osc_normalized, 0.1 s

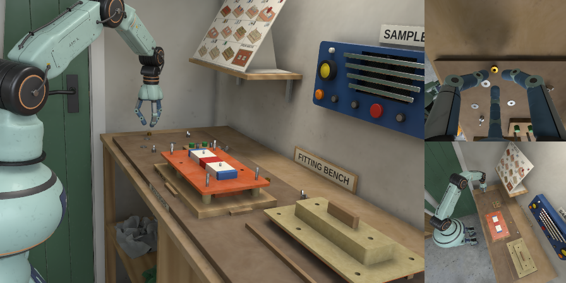R 448 426 71, -1 0 -100, 87 -50 0, 27, tips 0 -22 146, 18 11 146, -19 11 146. Base. Camera -24 -1074 475, 43 86 -29, 90 -43 6

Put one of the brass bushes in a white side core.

[-0.003, 0.002, -0.020, 0.000, 0.000, 0.000, 0.61, 0.000, 0.000, 0.000, 0.000, 0.000, 0.000, 0.000, 0.000, 0.000, 0.000, 0.000, 0.000]
